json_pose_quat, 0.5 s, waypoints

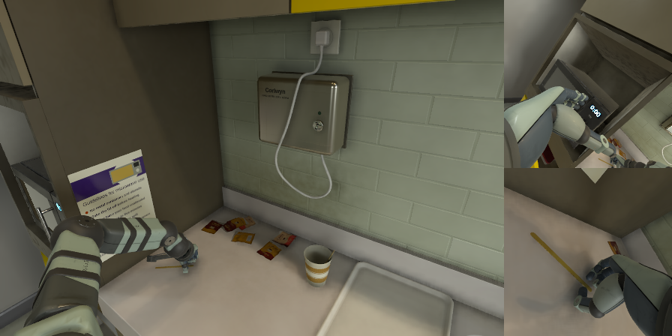R 581 -438 -2, 0 0 -100, 89 -46 0, 8, tips 14 24 90, 15 54 92, 6 36 62, -9 34 55. L 564 95 347, -1 -100 0, -100 1 4, 81, tips 13 10 103, 18 -89 104, 3 -89 105, -11 -90 102. Camera -195 -344 707, 83 -37 -43, -42 -90 -4
{"right": {"position": [0.581, -0.438, -0.002], "rotation": [0.000, -0.855, -0.518, -0.002], "gripper": 0.008, "thumb": [0.014, 0.024, 0.090], "index": [0.015, 0.054, 0.092], "middle": [0.006, 0.036, 0.062], "ring": [-0.009, 0.034, 0.055]}, "left": {"position": [0.564, 0.095, 0.347], "rotation": [0.512, 0.509, -0.493, 0.485], "gripper": 0.081, "thumb": [0.013, 0.010, 0.103], "index": [0.018, -0.089, 0.104], "middle": [0.003, -0.089, 0.105], "ring": [-0.011, -0.090, 0.102]}}

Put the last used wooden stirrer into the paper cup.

{"right": {"position": [0.580, -0.438, -0.003], "rotation": [0.001, -0.855, -0.518, -0.001], "gripper": 0.000, "thumb": [0.014, 0.029, 0.090], "index": [0.015, 0.046, 0.091], "middle": [0.005, 0.036, 0.062]}, "left": {"position": [0.564, 0.095, 0.346]}}
